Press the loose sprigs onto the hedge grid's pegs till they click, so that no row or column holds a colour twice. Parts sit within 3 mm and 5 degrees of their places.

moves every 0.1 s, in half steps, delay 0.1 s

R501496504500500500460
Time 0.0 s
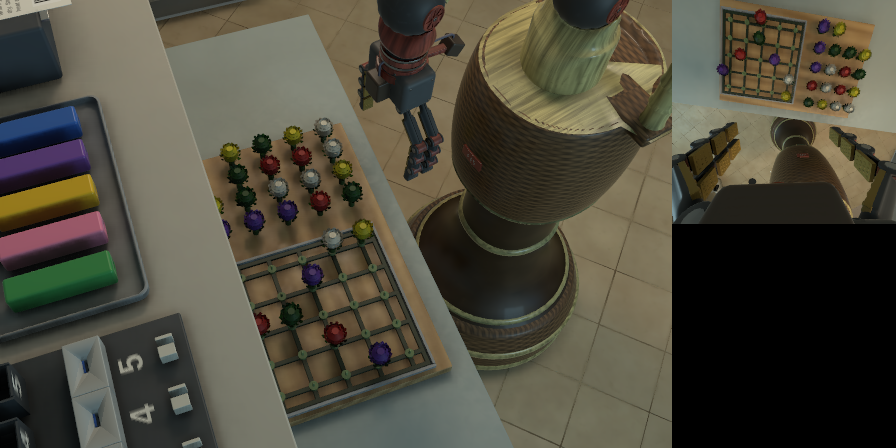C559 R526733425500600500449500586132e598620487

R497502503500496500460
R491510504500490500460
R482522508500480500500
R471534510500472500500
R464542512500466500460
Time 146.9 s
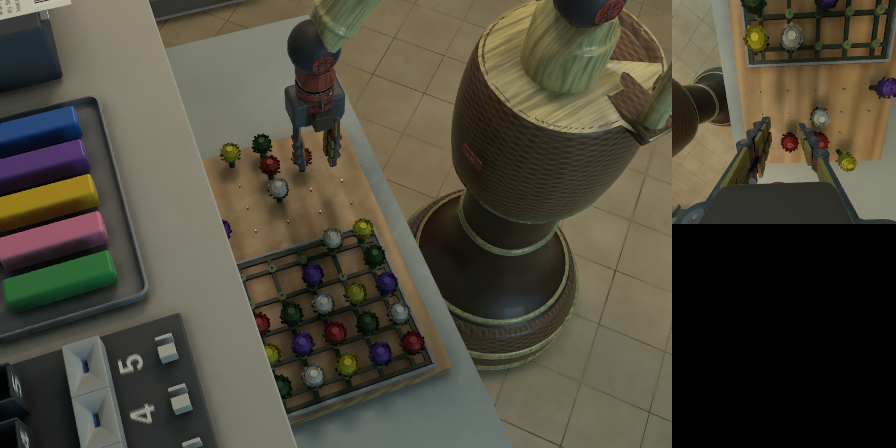C559 R496785457501600499406501466042e563638481

R471526553
R488526526
R496518507
hold
R502500499
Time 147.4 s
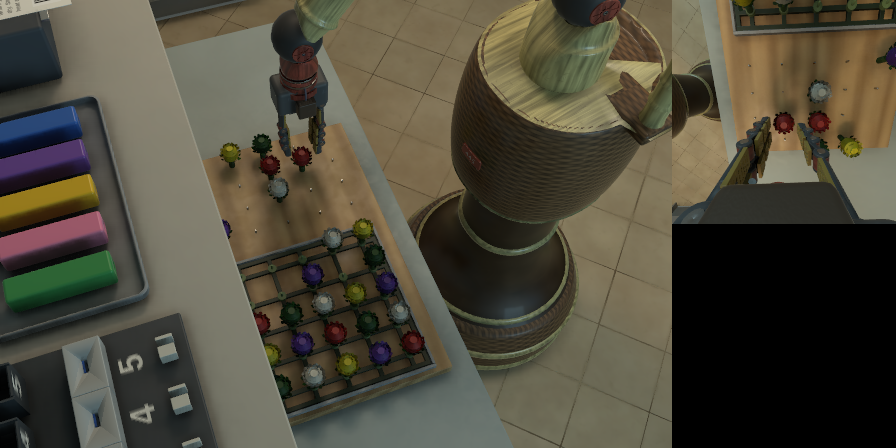C559 R490791466501600500406501466042e556642484

hold
hold
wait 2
R502498499
hold
hold
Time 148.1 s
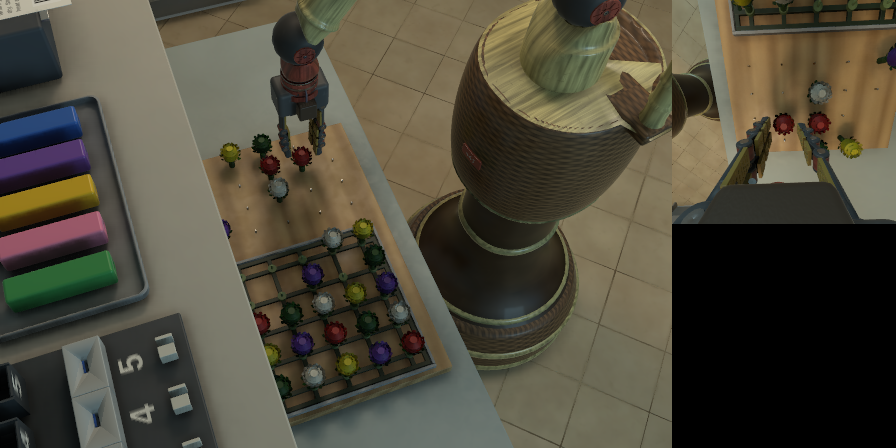C559 R490791465500600500406500466042e556642484

hold
R501508502500500500505
R501518502
R502530500
R502534500
R504532501
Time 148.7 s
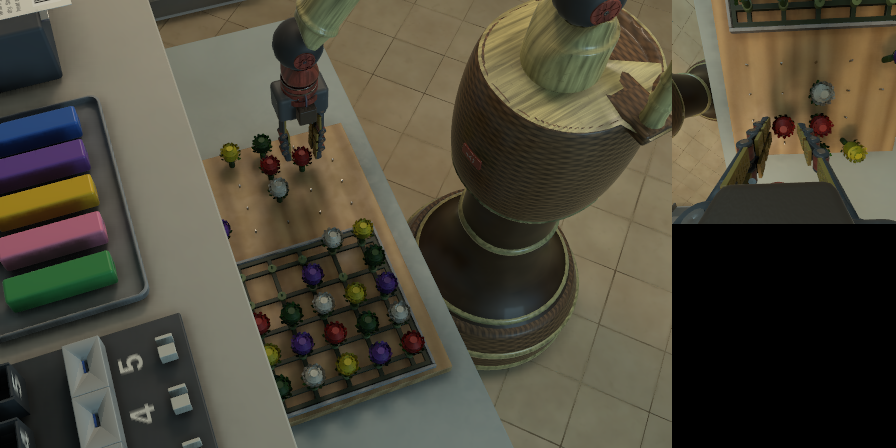C559 R490795465500600500406500466042e554644483

R502522500
R504510501
hold
hold
R501498502
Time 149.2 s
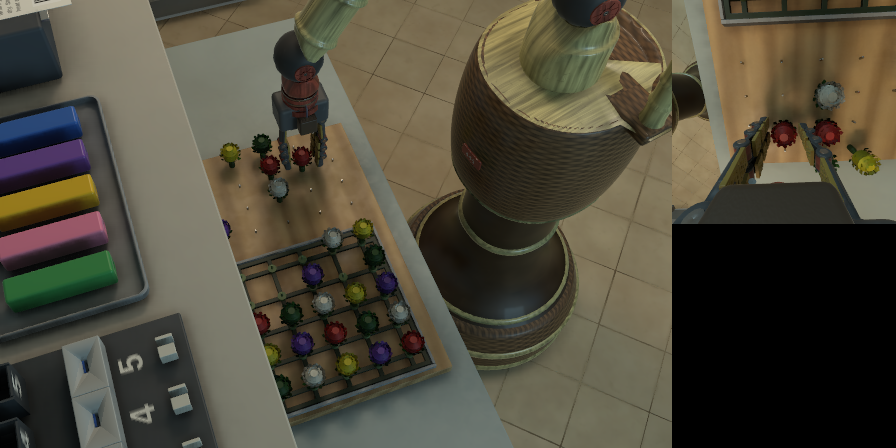C559 R490801465500600500406500466047e551648482

hold
hold
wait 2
R501498502500500500478
hold
hold
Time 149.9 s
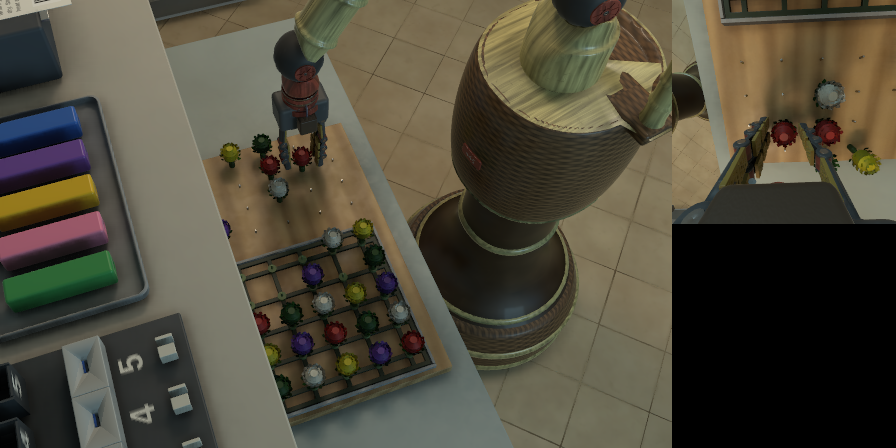C559 R490801466500600500406500466047e551648482

hold
hold
hold
R502496500
hold
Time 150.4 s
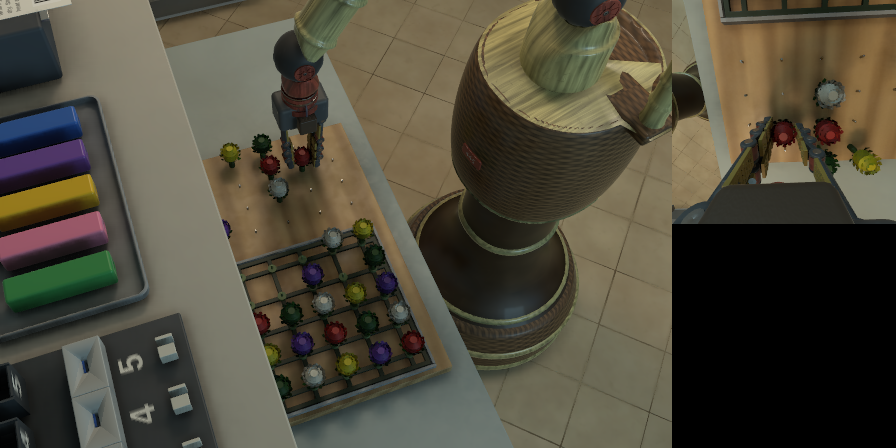C559 R490801466500600500406500466034e551648483

hold
hold
R502490500
R502476500
R503456497
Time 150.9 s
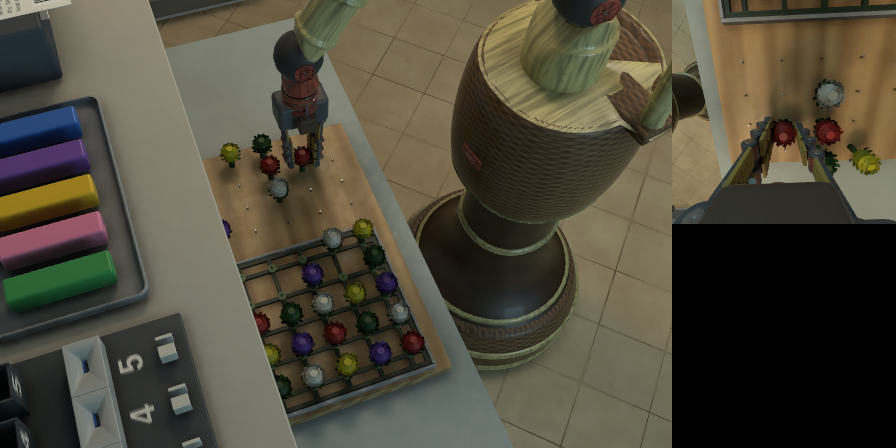C559 R490801466500600500406501466033e551647483

R507436489
R511424472
R516422450
R523432431
R528448416
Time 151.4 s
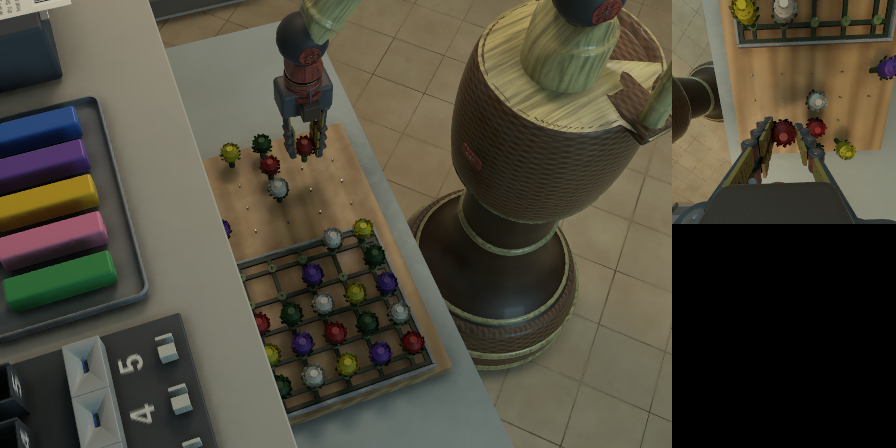C559 R492787462500600500406500466033e560639482

R532470407
R533486403
R531494403
R533496403
R533498403
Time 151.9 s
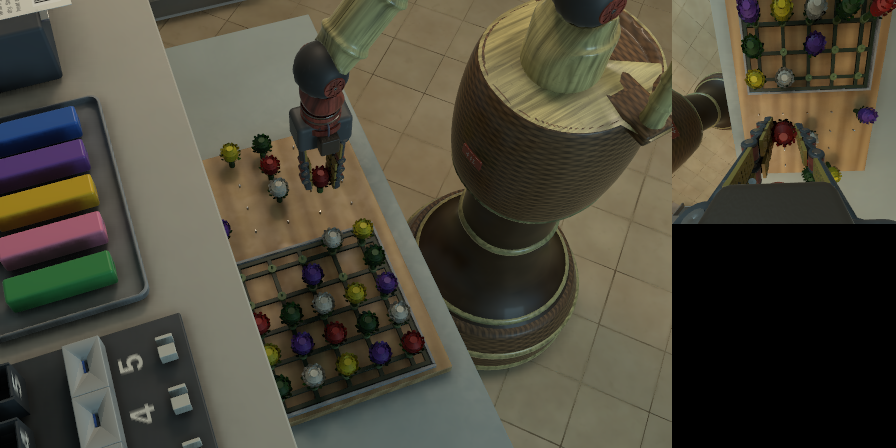C559 R500778436500600501406500466033e567637473

R533500403
R532512407
R530534417
R522552435
R513564462
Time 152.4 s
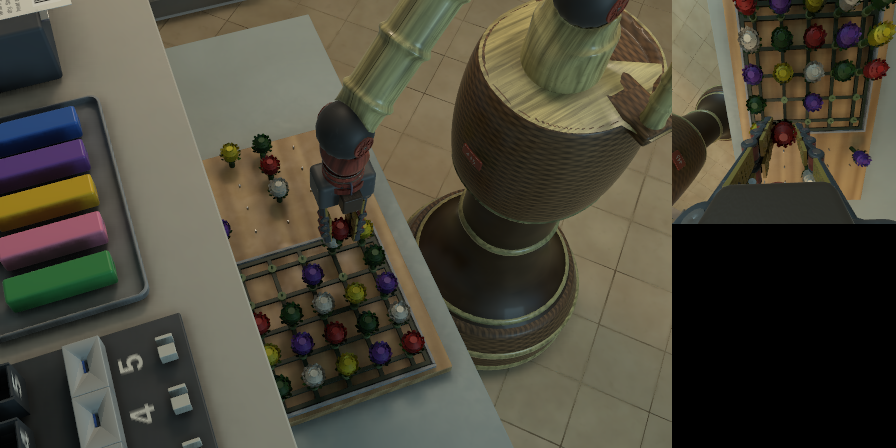C559 R508781410500600501406501466033e568641460

R506558485
R502540499
R501518502
hold
hold
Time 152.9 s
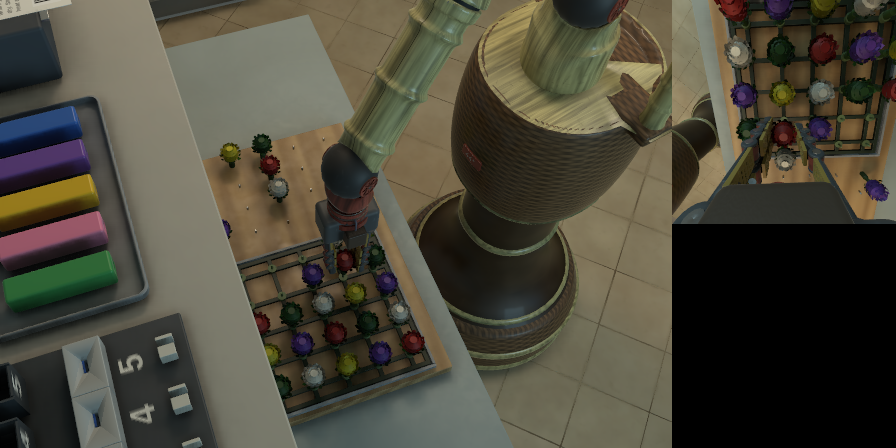C559 R510793405501600500406501466033e564648454

hold
R499500506
R499504506
R499510506
R501512504
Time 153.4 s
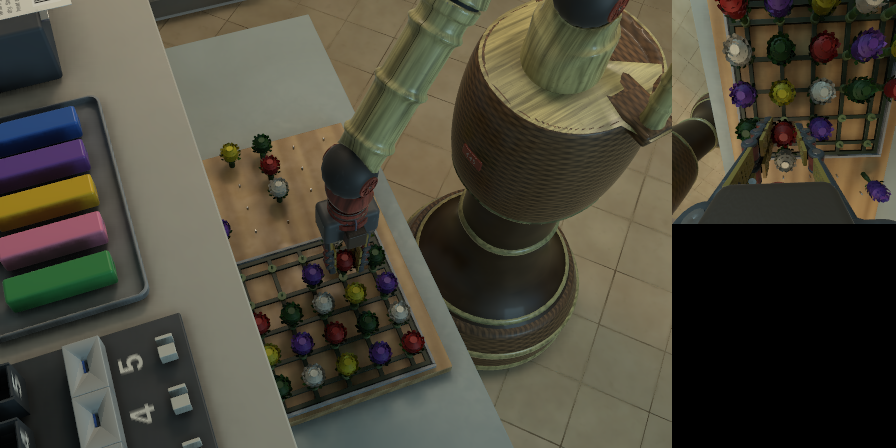C559 R510794405500600500406501466033e563649454

R501508502
hold
hold
hold
hold
hold
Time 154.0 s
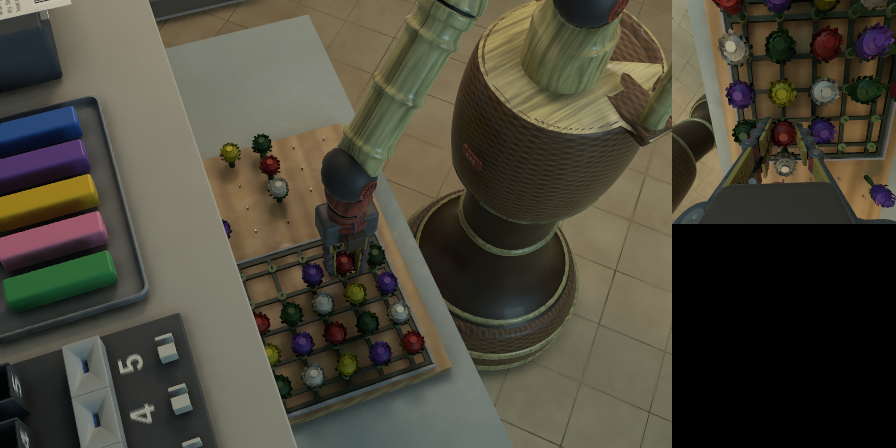C559 R510796405500600500406500466033e562650453

hold
R501494504
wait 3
R501508504
R501516504
R501518502
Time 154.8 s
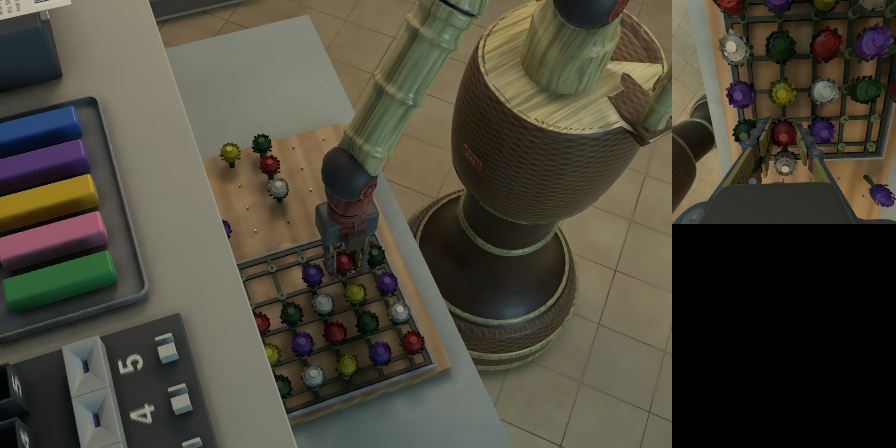C559 R510796405500600500406500466033e562650453

hold
R501500504
R501490504
R501486504
hold
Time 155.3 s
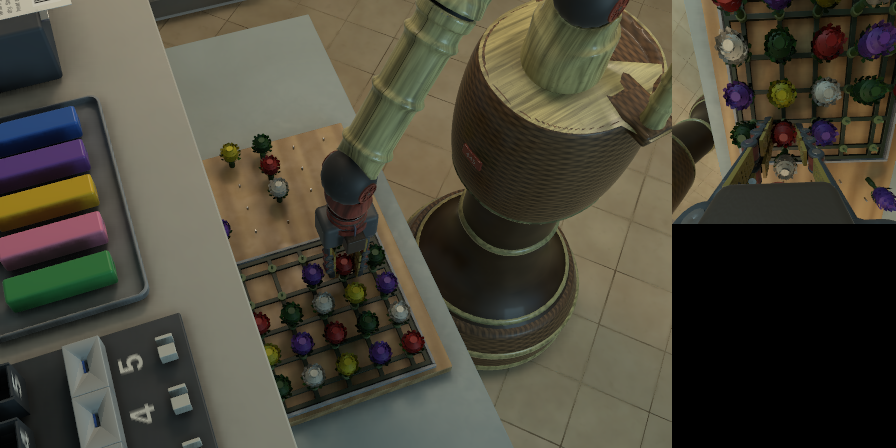C559 R510798405501600500406501466033e562651452

hold
hold
hold
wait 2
R501492504500500502510
R501492504500500502509
